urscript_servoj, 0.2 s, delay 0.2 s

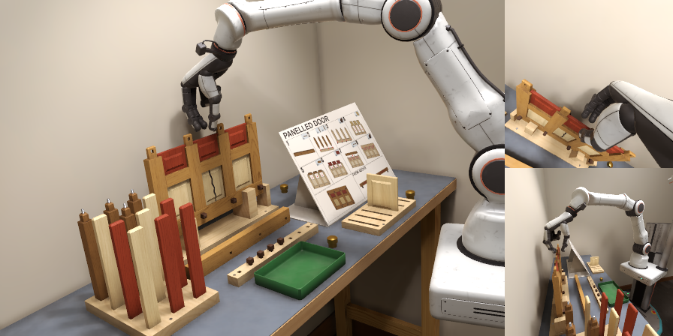R joints 6 23 69 -24 61 -4, 778 -79 330, -1 0 -100, 96 -28 -1, 24, tips 21 44 177, 34 89 178, 9 89 177, -14 57 94, -30 56 84. Torso joints 471. Base. Camera 99 1050 610, 42 -85 -30, -91 -41 -11
servoj([0.1087, 0.4092, 1.1998, -0.4148, 1.0635, -0.0652])
rq_move(211)
set_thumb([0.021, 0.044, 0.177])
set_index([0.034, 0.089, 0.178])
set_middle([0.009, 0.089, 0.177])
set_ring([-0.014, 0.057, 0.094])
set_little([-0.030, 0.056, 0.084])
set_torso([0.471])
set_base([0.000, 0.000, 0.0000])

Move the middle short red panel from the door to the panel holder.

servoj([0.1125, 0.4334, 1.2495, -0.3931, 0.9613, -0.0210])
set_thumb([0.021, 0.045, 0.176])
set_middle([0.008, 0.088, 0.177])
set_ring([-0.014, 0.057, 0.093])
set_little([-0.030, 0.056, 0.085])
